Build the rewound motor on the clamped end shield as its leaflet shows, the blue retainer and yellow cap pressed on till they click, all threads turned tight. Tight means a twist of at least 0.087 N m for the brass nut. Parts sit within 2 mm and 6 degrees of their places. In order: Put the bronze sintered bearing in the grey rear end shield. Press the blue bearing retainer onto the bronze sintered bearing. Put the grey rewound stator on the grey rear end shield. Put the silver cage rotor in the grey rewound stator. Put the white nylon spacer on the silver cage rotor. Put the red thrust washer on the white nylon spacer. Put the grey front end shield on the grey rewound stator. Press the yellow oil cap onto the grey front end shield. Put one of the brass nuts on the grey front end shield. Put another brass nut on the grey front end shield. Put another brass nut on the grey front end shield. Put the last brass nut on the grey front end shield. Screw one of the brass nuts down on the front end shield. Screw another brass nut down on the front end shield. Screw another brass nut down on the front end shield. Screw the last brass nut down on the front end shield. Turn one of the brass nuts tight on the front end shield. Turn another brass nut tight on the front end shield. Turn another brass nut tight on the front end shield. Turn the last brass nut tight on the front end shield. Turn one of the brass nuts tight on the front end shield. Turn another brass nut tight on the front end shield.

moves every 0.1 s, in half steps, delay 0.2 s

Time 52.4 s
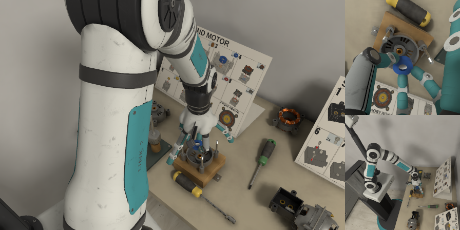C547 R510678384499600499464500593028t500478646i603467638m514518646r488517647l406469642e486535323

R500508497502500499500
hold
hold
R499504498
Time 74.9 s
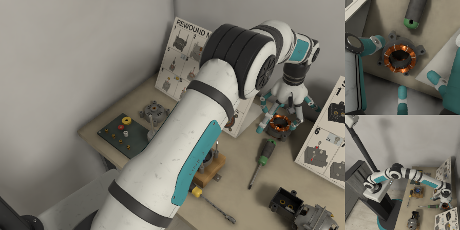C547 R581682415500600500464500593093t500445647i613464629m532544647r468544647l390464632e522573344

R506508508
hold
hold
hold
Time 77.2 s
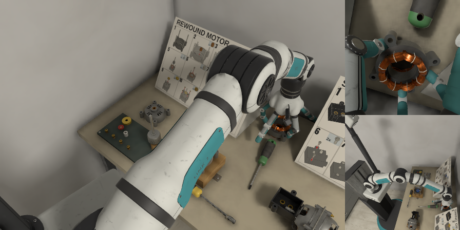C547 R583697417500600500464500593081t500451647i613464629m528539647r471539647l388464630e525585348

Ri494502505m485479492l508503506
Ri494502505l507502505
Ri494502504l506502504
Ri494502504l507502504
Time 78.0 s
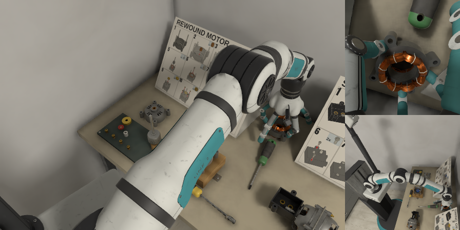C547 R583697417500600500464500593079t500453646i597469641m528538647r472539646l404469642e525585348

R496426495
R490420488i497501502
R476426471
R459432453
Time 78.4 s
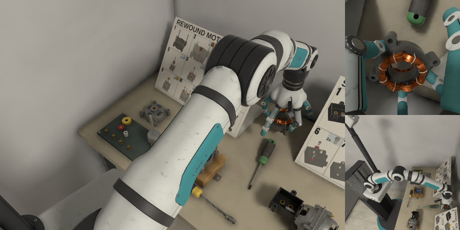C547 R582686417500600500464500593079t500453646i591471644m527538647r472539646l410471645e524579346

R449440441
R445444439
R441450440
R435452445
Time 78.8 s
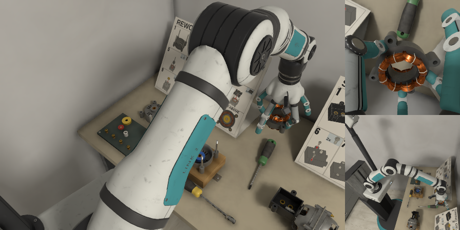C547 R573673407501600500464500593079t500453646i589471645m527538647r472539646l410471645e517561339

R423458449
R411466457
R401474464
R398480470
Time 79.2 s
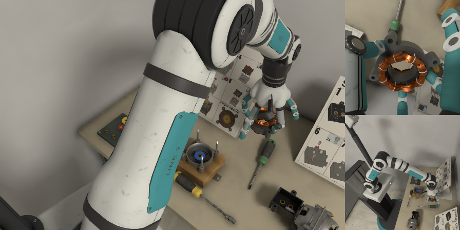C547 R557665395501600500464500593079t500453646i589471645m527538647r472539646l410471645e507545329

R396482471
R396482471
R398482472
R400484473
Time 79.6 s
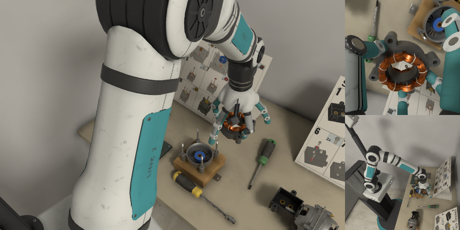C547 R534662389501600500464500593079t500453646i589471645m527538647r472539646l410471645e494536321

R416492476
R438506481
R466522489
R488530494
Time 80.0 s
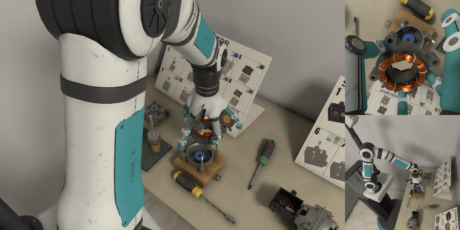C547 R513661385501600500464500593079t500453646i589471645m528538647r472539646l410471645e484530314

R497520497
hold
hold
hold
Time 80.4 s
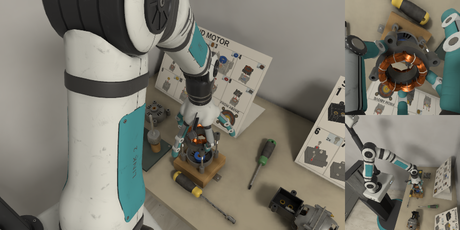C547 R510667384500600500464500593079t500453646i589471645m527538647r472539646l410471645e484531317

R500502497
R500512497
R500514497
R500508497
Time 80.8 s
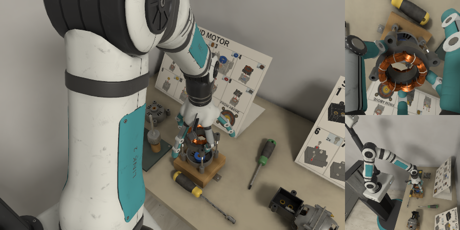C547 R510668384500600500464500593079t500453646i589471645m527538647r472539646l410471645e484532317

R500502497
hold
hold
hold
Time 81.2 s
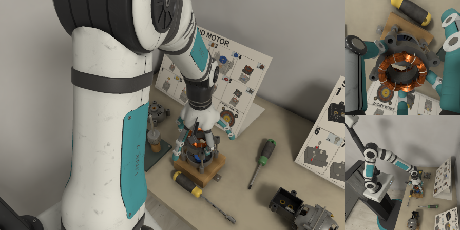C547 R511671384500600500464500593079t500453646i589471645m527538647r472539646l410471645e485533319

R500514497
R500534497
R499544496
R499540498
R497528497
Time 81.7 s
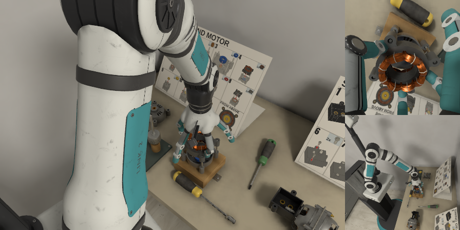C547 R511675384500600500464500593079t500453646i589471645m527538647r472539646l410471645e487535323

R500518497t500521494m489484495r511484495
R500506497t500507499m496494499r504494499
Rt500499500m500501500r499500500
Rr499500500
